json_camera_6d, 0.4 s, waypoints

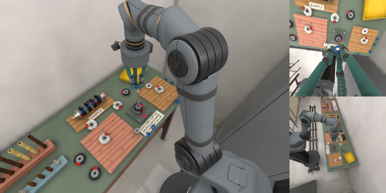R -38 -53 652, -3 60 80, -20 -79 58, 23. Base. Camera 726, 2 -60 -80
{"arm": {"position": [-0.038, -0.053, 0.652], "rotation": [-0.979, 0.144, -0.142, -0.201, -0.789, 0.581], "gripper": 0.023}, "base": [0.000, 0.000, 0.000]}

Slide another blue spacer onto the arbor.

{"arm": {"position": [-0.032, 0.000, 0.725], "rotation": [-0.980, 0.153, -0.131, -0.201, -0.784, 0.588], "gripper": 0.018}, "base": [0.000, 0.000, 0.000]}
